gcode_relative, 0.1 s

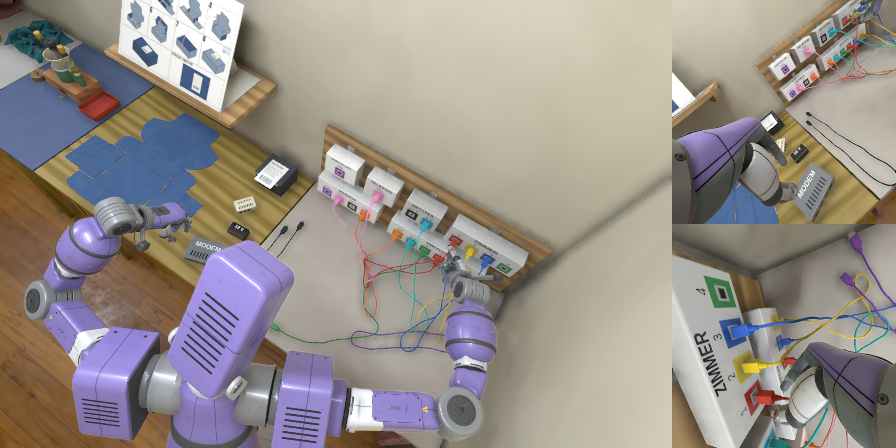R 547 -562 227, 97 20 -16, -12 -22 -97, 12, tips 15 28 124, 15 66 126, 7 44 74, -10 40 66. L 459 220 264, 0 -1 -100, -82 57 0, 15, tips 15 -25 124, 15 -68 125, 6 -43 75, -10 -40 67. Base. Camera -22 -173 1251, 51 -3 -86, 11 -99 10

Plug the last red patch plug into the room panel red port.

T1 G91 G1 X0.0 Y0.0 Z0.0 A-2.6 B2.7 C1.3 S11.8
T2 G91 G1 X0.0 Y0.0 Z0.0 A0.0 B0.0 C0.0 S15.7
